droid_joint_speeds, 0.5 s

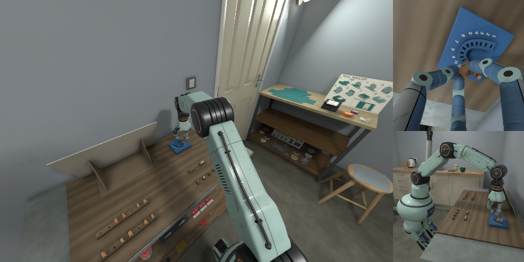R joints 19 40 65 5 64 -14, 586 -195 91, 5 1 -100, 99 -12 4, 11, tips 0 -8 147, 21 12 146, -7 4 147. Torso joints 239. Base. Camera 41 154 650, 60 -51 -61, -64 -77 0

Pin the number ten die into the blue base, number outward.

[0.00, 0.03, -0.05, -0.02, 0.03, -0.01, 1.00, 0.000, 0.000, 0.000, 0.000, 0.000, 0.000, 0.000, 0.000, 0.000, 0.000, 0.000, 0.000, 0.000]
